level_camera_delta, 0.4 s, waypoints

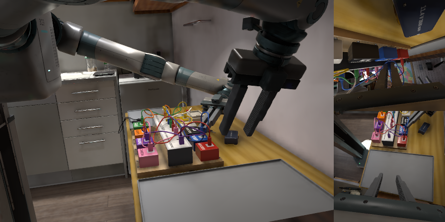R 136 190 520, -25 90 35, 96 18 21, 46. L 112 314 883, -53 35 -77, 82 0 -57, 11. Base. Camera 400, -2 26 96, 100 6 0

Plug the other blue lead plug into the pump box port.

R500500500500500500500 L500511500500500500489 B500500500
